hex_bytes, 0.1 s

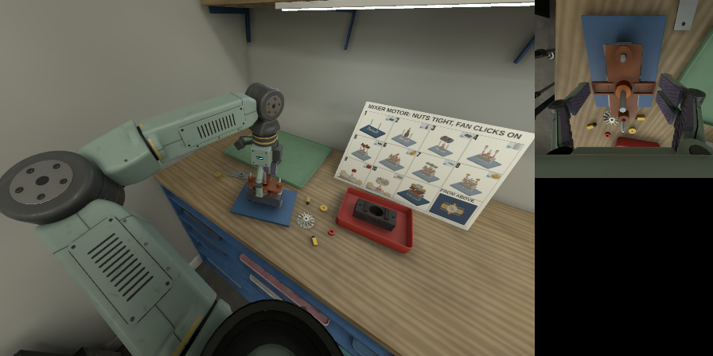R -8 385 410, 0 100 0, 29 0 96, 98. Base. Head 3 42. Camera 1349, 0 67 74, 100 0 0

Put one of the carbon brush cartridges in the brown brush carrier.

80080078D8008008002FD800800800800800
